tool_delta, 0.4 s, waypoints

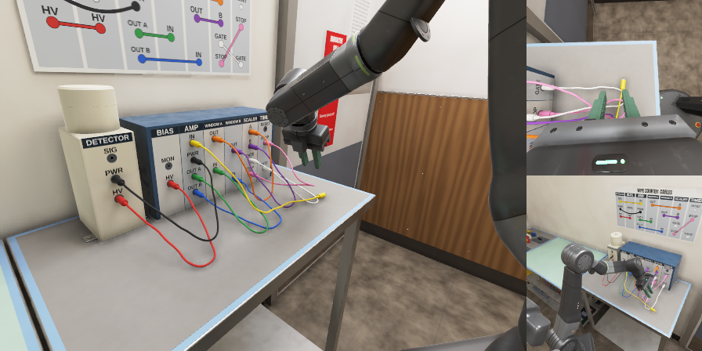R 142 229 707, 31 86 40, 80 0 -60, 28. Base. Camera 345, 1 36 93, 100 -3 0

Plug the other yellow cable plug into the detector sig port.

R499524570488499520500 B500500500
